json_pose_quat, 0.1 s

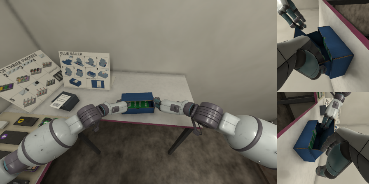R 561 -171 150, 80 -2 -61, 11 99 10, 51, tips 21 22 153, 30 96 155, 6 92 154. L 614 93 102, 86 0 -50, 0 100 -1, 0, tips 20 -51 151, 29 -69 153, 6 -71 154. Base. Head -2 47. Camera 180 -3 652, 69 -2 -73, -3 -100 0
{"right": {"position": [0.561, -0.171, 0.150], "rotation": [0.444, 0.070, 0.893, 0.022], "gripper": 0.051, "thumb": [0.021, 0.022, 0.153], "index": [0.030, 0.096, 0.155], "middle": [0.006, 0.092, 0.154]}, "left": {"position": [0.614, 0.093, 0.102], "rotation": [0.498, -0.004, 0.867, -0.005], "gripper": 0.000, "thumb": [0.020, -0.051, 0.151], "index": [0.029, -0.069, 0.153], "middle": [0.006, -0.071, 0.154]}, "base": [0.000, 0.000, 0.000], "head": [-0.034, 0.815]}

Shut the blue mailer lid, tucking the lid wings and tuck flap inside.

{"right": {"position": [0.569, -0.166, 0.167], "rotation": [0.389, 0.136, 0.910, 0.042], "gripper": 0.073, "thumb": [0.021, 0.010, 0.153], "index": [0.030, 0.107, 0.155], "middle": [0.006, 0.107, 0.154]}, "left": {"position": [0.615, 0.094, 0.099], "rotation": [0.496, -0.003, 0.869, -0.002], "thumb": [0.025, -0.070, 0.143], "index": [0.029, -0.055, 0.148], "middle": [0.006, -0.069, 0.154]}, "head": [-0.034, 0.814]}
